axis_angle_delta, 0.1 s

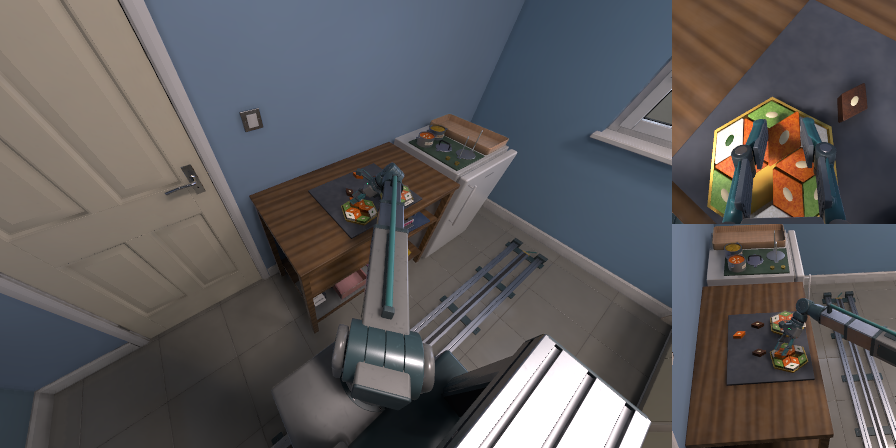R 634 -400 904, 52 40 -75, 61 -79 0, 35. Base. Camera 20 126 1629, 55 -37 -75, -56 -83 0

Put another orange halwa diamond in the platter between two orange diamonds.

position: 0.0 0.0 -0.7; rotation: 0.12 0.41 -0.90 0.1; gripper: 3.4
base: 0.0 0.0 0.0
